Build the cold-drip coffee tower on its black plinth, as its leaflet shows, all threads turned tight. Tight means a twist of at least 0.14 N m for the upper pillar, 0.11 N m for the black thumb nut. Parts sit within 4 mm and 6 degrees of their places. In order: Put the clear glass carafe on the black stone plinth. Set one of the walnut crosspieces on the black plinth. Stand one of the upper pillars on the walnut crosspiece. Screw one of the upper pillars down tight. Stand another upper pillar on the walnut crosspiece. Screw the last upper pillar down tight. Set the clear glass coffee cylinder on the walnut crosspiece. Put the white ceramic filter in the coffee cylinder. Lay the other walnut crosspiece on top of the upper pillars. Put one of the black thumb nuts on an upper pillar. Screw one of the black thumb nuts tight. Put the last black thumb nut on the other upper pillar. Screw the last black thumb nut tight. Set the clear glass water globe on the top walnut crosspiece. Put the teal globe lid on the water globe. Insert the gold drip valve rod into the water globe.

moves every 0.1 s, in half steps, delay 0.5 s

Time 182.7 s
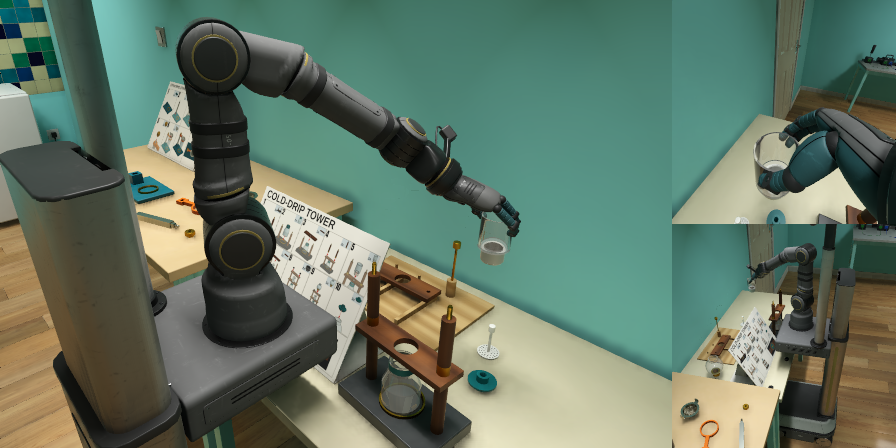C525 R571586436550577539562500422048t513510605i517571605m503571605e464516415

hold
hold
R502500501
Rt503520497
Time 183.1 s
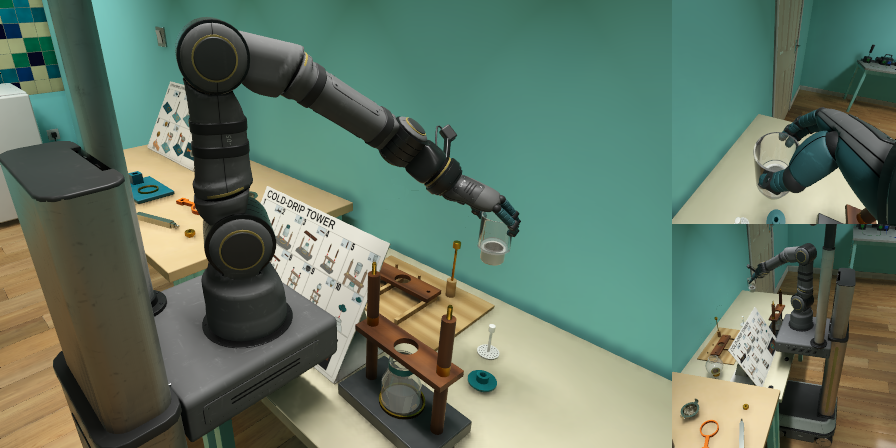C525 R571586436550577539562500421048t512510605i517571605m503571606e464516415

hold
hold
B496501500
B486503500
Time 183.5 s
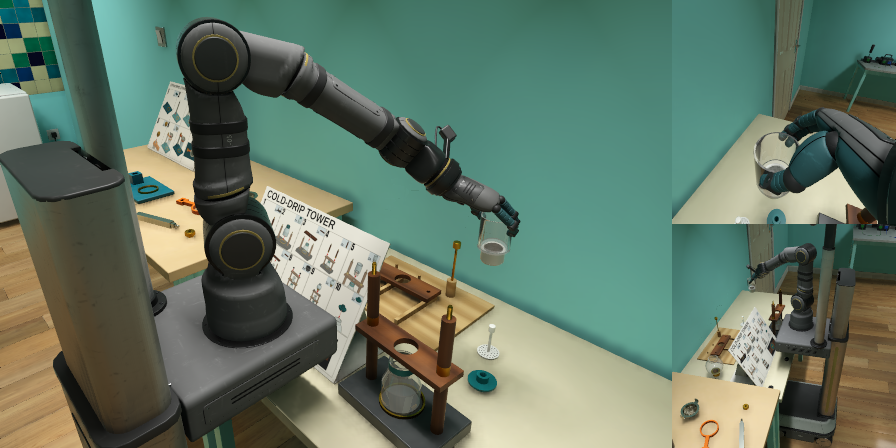C525 R571586436550577539562500421048t511510604i518571606m504571606e464516416

B472507499
B458511499
B448514499
B442515499
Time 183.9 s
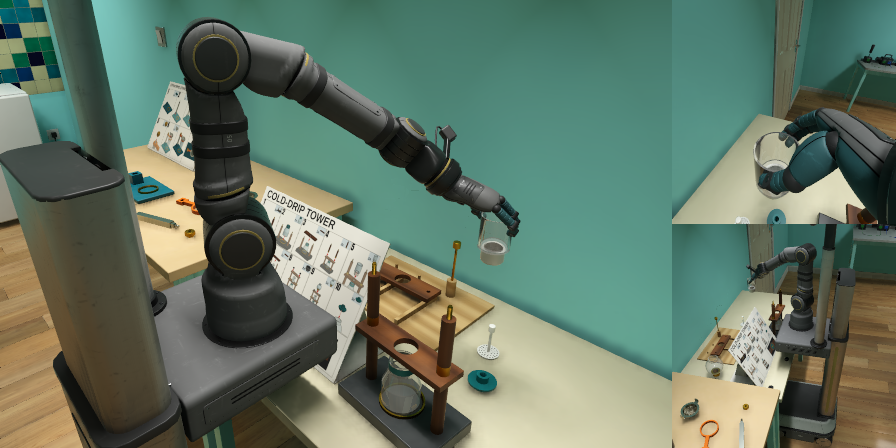C525 R571587436550577539562500421048t512510605i518571606m504571606e464516416

B442515498
B445514498
B453512499
B465509500
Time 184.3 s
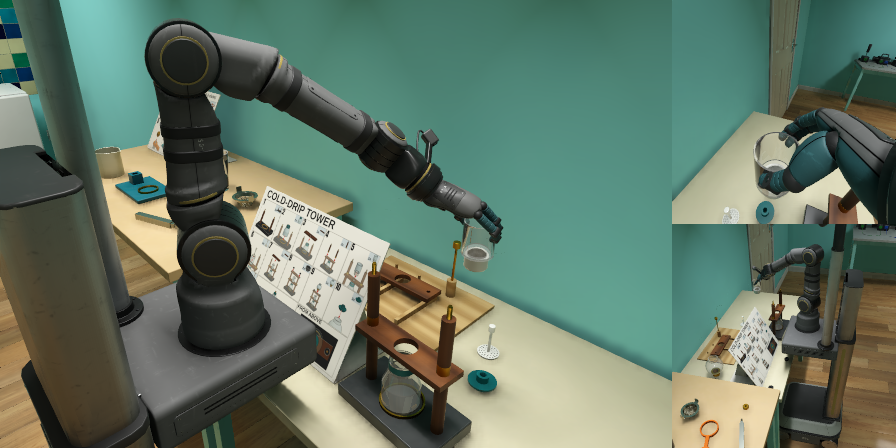C525 R563587431550577539561500421048t512510605i518571606m504571606e455516411

B480505500
hold
hold
hold
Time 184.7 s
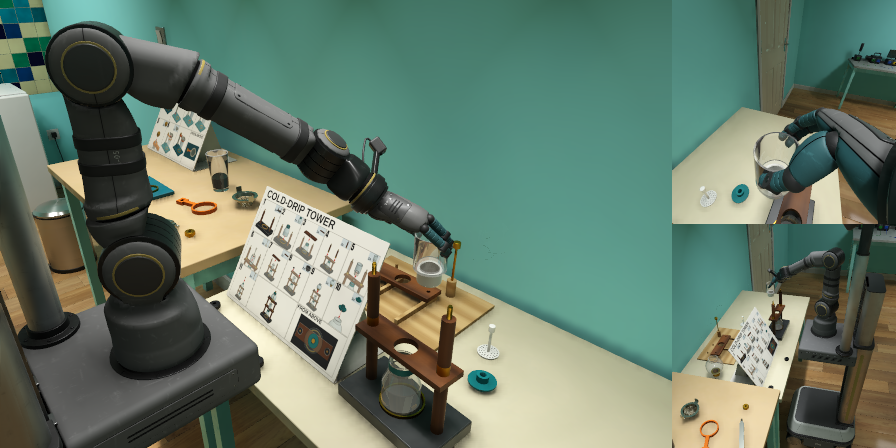C525 R538586418550577539561500421048t512510605i518571606m504571606e433516399

hold
hold
hold
hold
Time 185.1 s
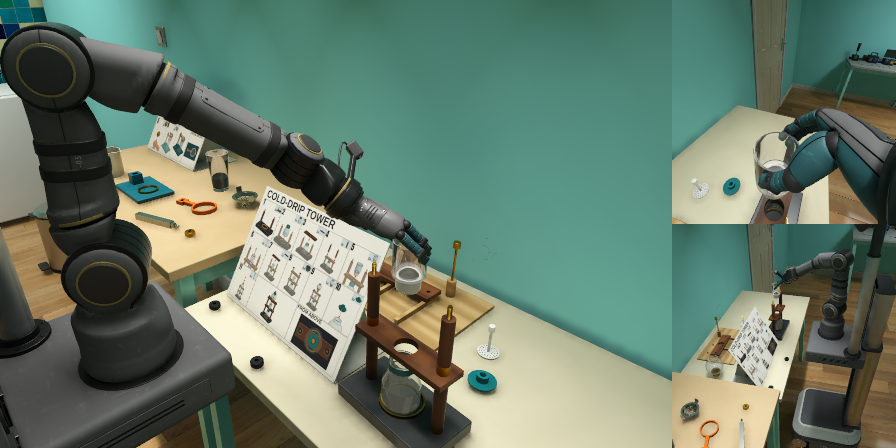C525 R532586414550577539561500421048t512510605i518571606m504571606e425516394

R500520500500504500500
R499542502500510500500
R497572501500516500500
R496590502500520500500
R496596502500522500500
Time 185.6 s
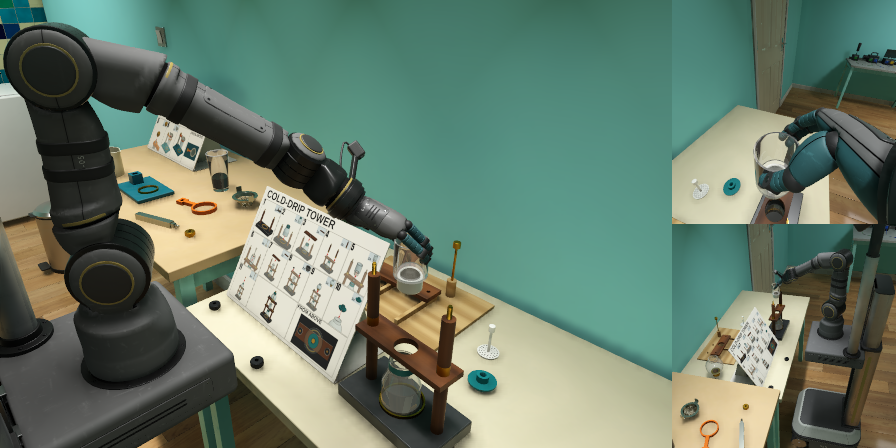C525 R532586414550577539561500421048t512510605i518571606m504571606e424516395

R496592502500520500500
R497578501500516500500t503520497
R498560499500510500500
R500536500
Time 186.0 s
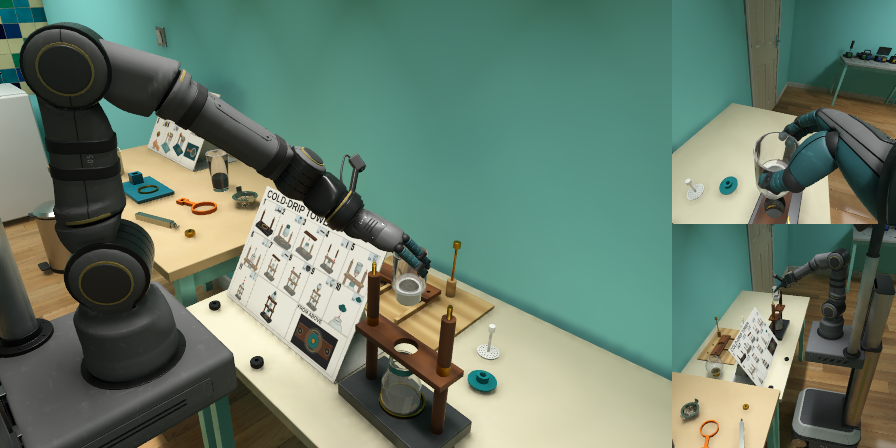C525 R531594414552577536556500417048t512510605i518571606m504571606e428516396

hold
hold
hold
hold
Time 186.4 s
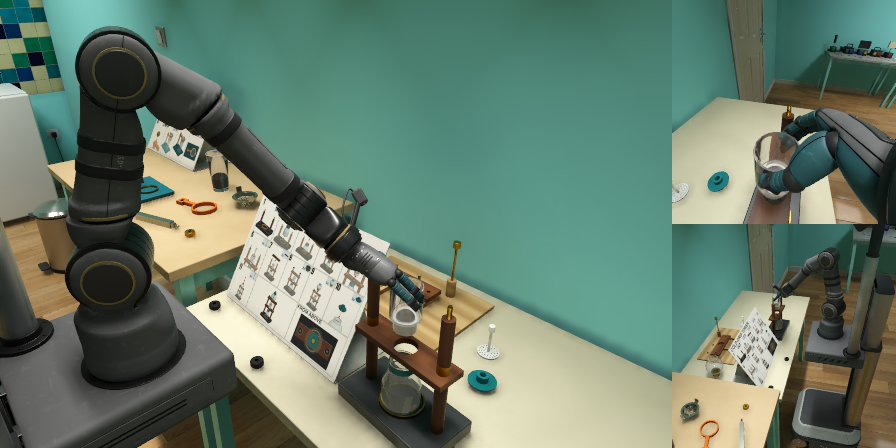C525 R531608414556577530547500412048t513510605i518571606m504571606e440518400

R502500497
R504502493499502502500
R506504492
R506508492
R503512495
R501514498
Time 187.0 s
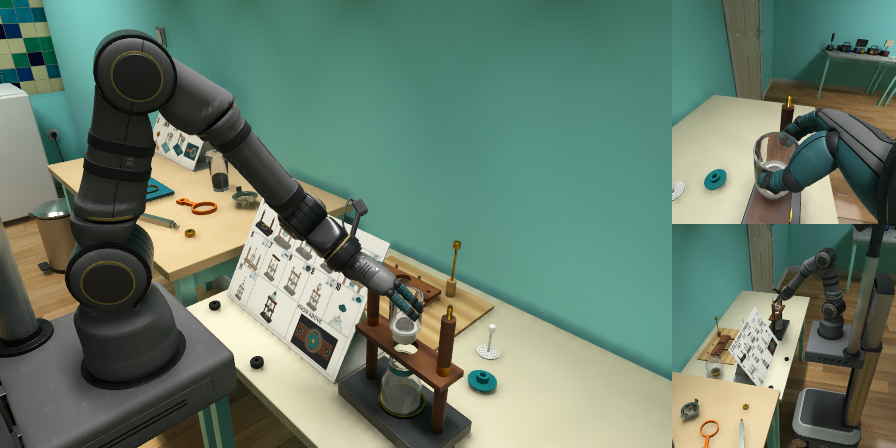C525 R531612414556577529546500411048t513510605i518571606m504571606e444519401

R502514501
R502514501
R500514500
R500514500
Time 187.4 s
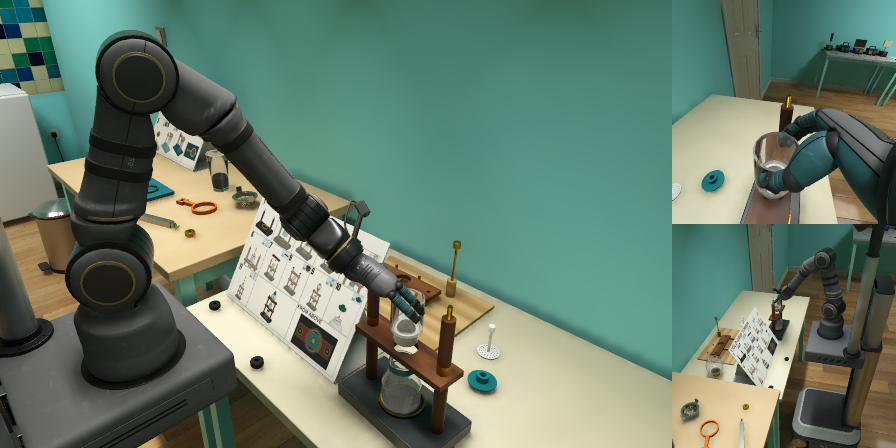C525 R531612413556578528545500411048t513510605i518571606m504571606e445519401

R500514500
R500514500
R500514500
R500514500
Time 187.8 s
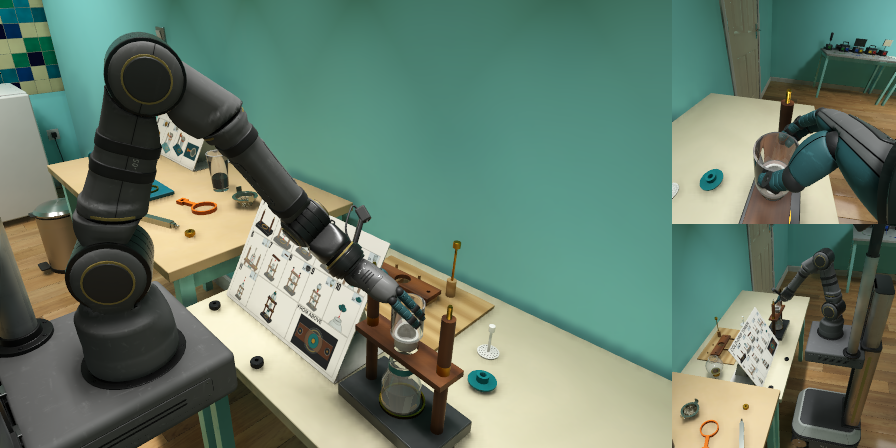C525 R532615413556578528545500411048t513510605i518571606m504571606e447520402

R501514498
R503514499
R501514498
R500512500t501520497
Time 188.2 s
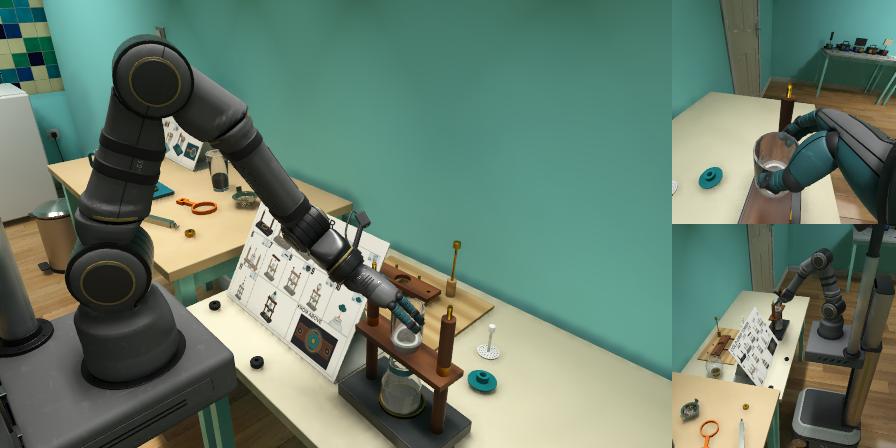C525 R532617413556578528545500411048t513510605i518571606m504571606e449520402

R500510500
hold
hold
hold
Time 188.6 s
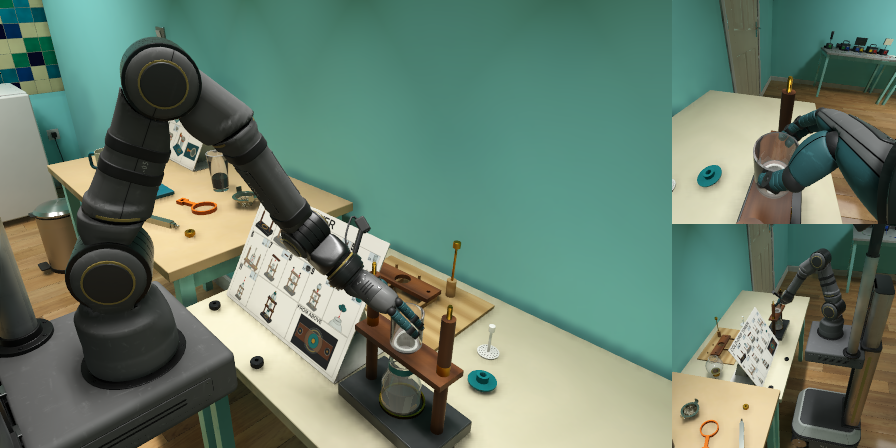C525 R532619413556578528545500411048t513510605i518571606m504571606e451521403

Rt500516498i499490499m500494499
Rt500506500i500496500m500498500
Rt500499500i500501500m500501500
R500498500t500499500
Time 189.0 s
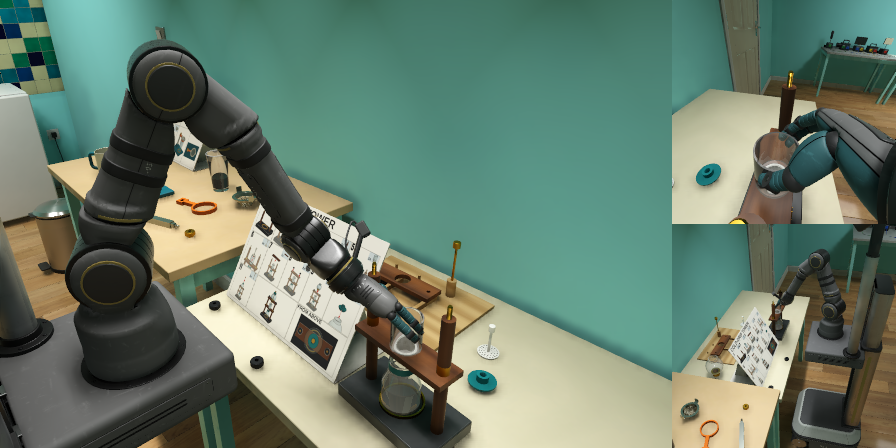C525 R532621413556578528545500411048t513510605i518571606m504571606e452522403

R492478497t500499500i500502500m500502500
R487456494499498502500t500498500i500502500m500503500
R502436504496490502500t500494500i500505500m500505500
R528430519493480503500t500491500i500508500m500508500
R565436540491470506500i500506500m500505500
R592444556490460508500
R609456567487456508500t500499500
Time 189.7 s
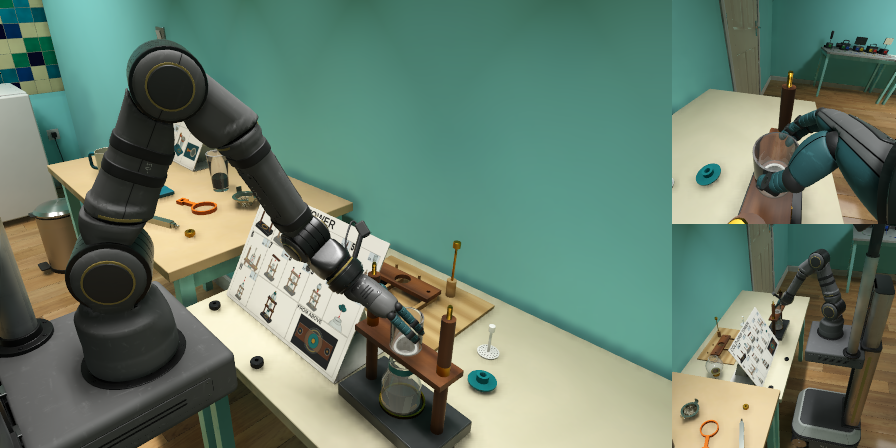C525 R531621413556578528545500411052t513507605i518573605m504573606e451522403

R617468573487452508500
R621484575487452508500
R622500573488450507500
R616526572488448507500
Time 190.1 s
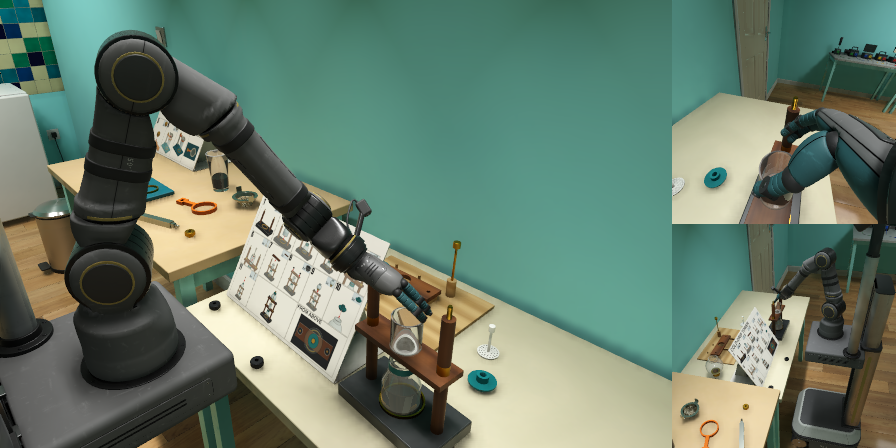C525 R534611415552580531553498415067t513500605i518580606m503580606e444519401

R610552566487448508500
R594580557487450508500
R583600548487450508500
R572612543488452507500
